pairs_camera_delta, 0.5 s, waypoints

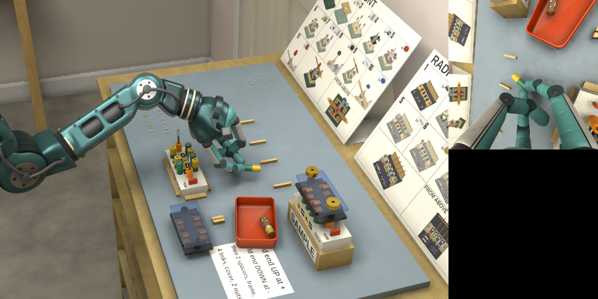R 35 24 1353, 53 69 49, -85 39 36, 18, tips 0 29 105, 10 6 153, -10 6 153. Base. Camera 1737, 2 -80 -61

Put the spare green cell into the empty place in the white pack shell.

position x=+3 y=-96 z=-73 rotation rx=-0.4 ry=-0.1 rz=+0.2 grip=-15 thumb thumb_x=+0 thumb_y=+0 thumb_z=+0 index index_x=-11 index_y=-6 index_z=-6 middle middle_x=+12 middle_y=-7 middle_z=-7 | base forward=+0 left=+0 turn_left=+0.0
